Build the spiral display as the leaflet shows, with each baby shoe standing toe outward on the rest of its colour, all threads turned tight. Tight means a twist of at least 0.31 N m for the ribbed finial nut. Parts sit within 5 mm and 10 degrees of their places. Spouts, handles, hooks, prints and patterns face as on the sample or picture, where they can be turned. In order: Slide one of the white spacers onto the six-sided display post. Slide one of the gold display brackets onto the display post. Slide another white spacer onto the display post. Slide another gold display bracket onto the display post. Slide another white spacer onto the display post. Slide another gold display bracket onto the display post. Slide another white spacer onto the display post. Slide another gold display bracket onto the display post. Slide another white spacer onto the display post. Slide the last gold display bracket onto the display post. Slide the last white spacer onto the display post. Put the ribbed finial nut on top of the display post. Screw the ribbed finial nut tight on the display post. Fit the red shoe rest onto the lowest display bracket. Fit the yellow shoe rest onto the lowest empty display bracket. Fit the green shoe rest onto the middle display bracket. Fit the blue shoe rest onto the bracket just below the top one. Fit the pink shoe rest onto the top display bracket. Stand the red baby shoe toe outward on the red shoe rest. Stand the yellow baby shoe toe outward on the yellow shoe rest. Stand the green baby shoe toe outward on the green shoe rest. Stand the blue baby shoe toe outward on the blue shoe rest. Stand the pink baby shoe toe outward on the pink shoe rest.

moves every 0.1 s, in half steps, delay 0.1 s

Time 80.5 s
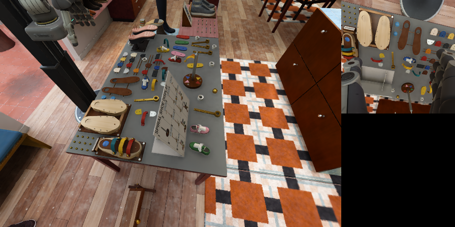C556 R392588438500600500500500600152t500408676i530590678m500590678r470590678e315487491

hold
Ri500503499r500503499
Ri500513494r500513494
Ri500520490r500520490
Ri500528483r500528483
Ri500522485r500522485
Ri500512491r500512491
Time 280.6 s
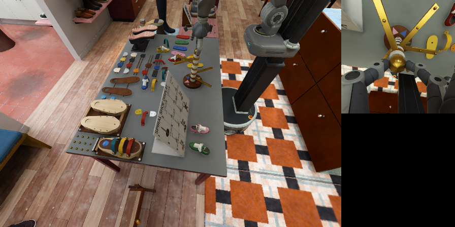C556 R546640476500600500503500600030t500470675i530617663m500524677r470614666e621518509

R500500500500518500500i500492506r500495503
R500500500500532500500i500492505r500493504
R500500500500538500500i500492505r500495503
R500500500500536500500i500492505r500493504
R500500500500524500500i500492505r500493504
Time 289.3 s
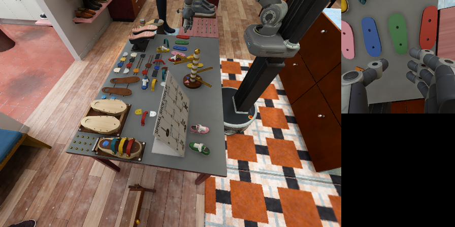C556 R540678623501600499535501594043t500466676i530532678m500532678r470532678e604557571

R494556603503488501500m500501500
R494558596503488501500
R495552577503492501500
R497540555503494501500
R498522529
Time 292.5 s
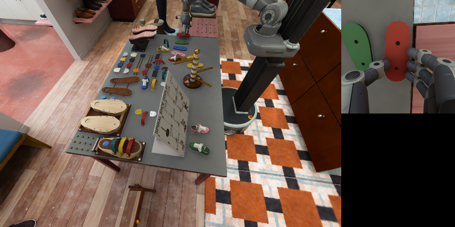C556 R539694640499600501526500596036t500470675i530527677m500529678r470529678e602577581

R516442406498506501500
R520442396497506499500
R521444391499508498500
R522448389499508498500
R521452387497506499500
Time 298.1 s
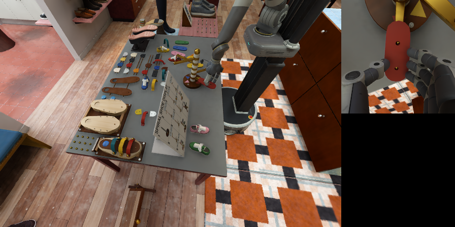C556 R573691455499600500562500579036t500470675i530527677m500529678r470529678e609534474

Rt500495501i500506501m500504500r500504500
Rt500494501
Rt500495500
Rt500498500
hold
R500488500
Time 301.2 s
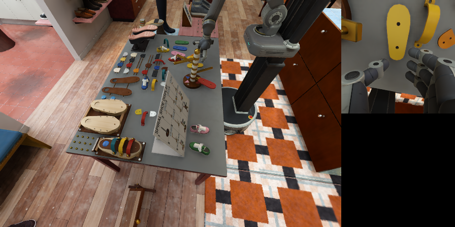C556 R569692528500600500494500600038t500468676i530530678m500529678r470529678e601532523

R500516500
R500542500500502500500
R498558501499502498500
R498552501
R500540500
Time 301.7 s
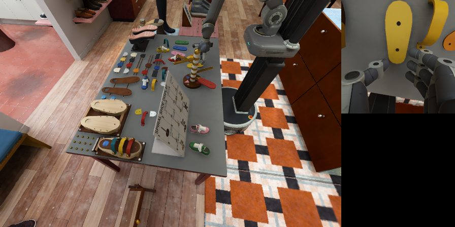C556 R569702528501600500495500600038t500468676i530530678m500529678r470529678e593540524

R502528499
R500518500
R498510501
R500504500
hold
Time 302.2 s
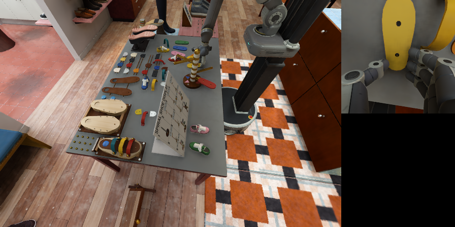C556 R569706528500600500495500600038t500468676i530530678m500529678r470529678e590543524

Rt500505500i500495500m500495500r500494500
hold
Rt500505500i500499500m500495500r500494500
Rt500505500i500501500m500495500r500494500
Rt500505500m500495500
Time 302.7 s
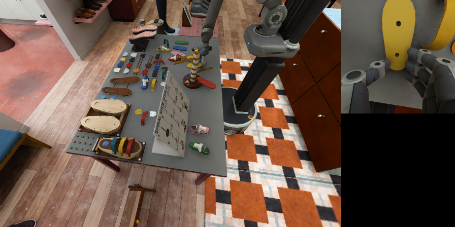C556 R569706528500600500495500600029t500472676i530528678m500525678r470523678e590543524

Rt500505500m500495500
Rt500503499i500497499m500498499r500498499
Rt500507498i500494499m500495499r500496499
Rt500511496i500492498m500493498r500494498
Rt500511496
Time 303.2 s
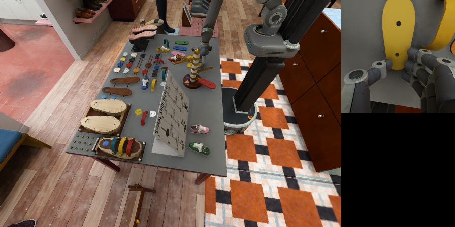C556 R569706528500600500495500600025t500475676i530526678m500524678r470518678e590543524

hold
hold
R511504502
R526504501
R542504503
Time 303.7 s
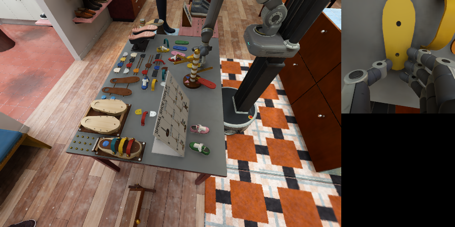C556 R571706528500600500495500600025t500476676i530526678m500524679r470514676e591542524

R555504503
R553504503
R544504503
R524504501t500507497i500496499m500496498r500504500
Rt500499499i500500499m500501499r500510501
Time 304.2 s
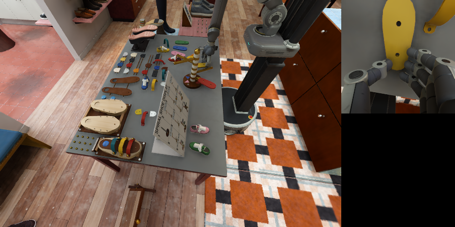C556 R583706529500600500495500600025t500476676i530526678m500524679r470514676e593541526

Rt500493500i500503500m500505500r500515502
R500504500t500492500m500506500
Rt500493501i500503501
Rt500495501
Rt500498501i500501500
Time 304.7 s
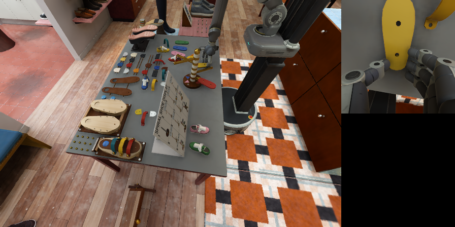C556 R583706529500600500495500600038t500468676i530529678m500530678r470529678e593541526

R500500500t500496500i500503500m500503500r500504500
R500490500t500497500
R496480500
R485472499
R471472498
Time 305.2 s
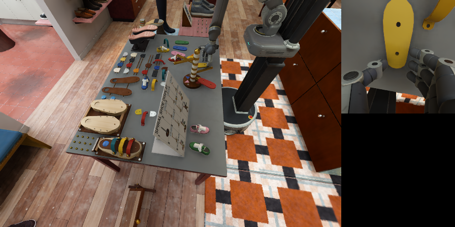C556 R581700529500600500495500600044t500465676i530532678m500532678r470533678e596537525

R454478498
R445486497e518482497
R452494497
R468500500
R482502498
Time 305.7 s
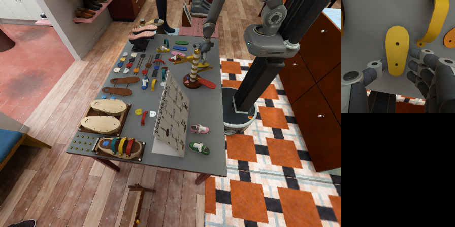C556 R569697528501600500495500600044t500465676i530532678m500532678r470533678e597536524

hold
hold
hold
R501510502
R501518502501498502500
R501530502
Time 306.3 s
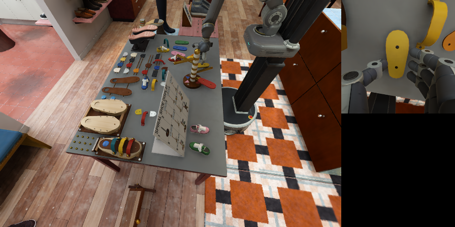C556 R569699528500600500494500600044t500465676i530532678m500533678r470533678e596537524

R500538500
R500536500
R500526500
hold
R499504498
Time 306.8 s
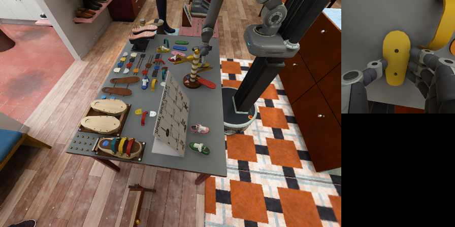C556 R569706528500600500494500600044t500465676i530532678m500533678r470533678e591543525

hold
Rt500508500i500491500m500491500r500491500
R500504500t500502500i500498500m500499500r500499500
Rt500508498i500496499m500496499r500496499
Rt500515496i500491498m500493498r500493498
